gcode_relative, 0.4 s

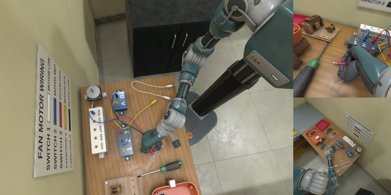R 503 -11 -3, 23 42 -88, 87 -49 -1, 2, tips 17 34 106, 19 58 108, 6 43 74, -10 40 66, -21 39 59. Base. Camera 578 -34 865, -25 -22 -94, -77 64 6

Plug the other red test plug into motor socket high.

G91 G1 X0.0 Y0.0 Z0.0 A0.0 B0.0 C0.0 S0.6
M100 (thumb) 1.5 8.9 -4.1
M100 (index) 2.3 -8.5 -3.9
M100 (middle) 0.9 -0.2 -5.1
M100 (ring) 0.9 -0.1 -4.9
M100 (little) 0.3 0.0 -3.6
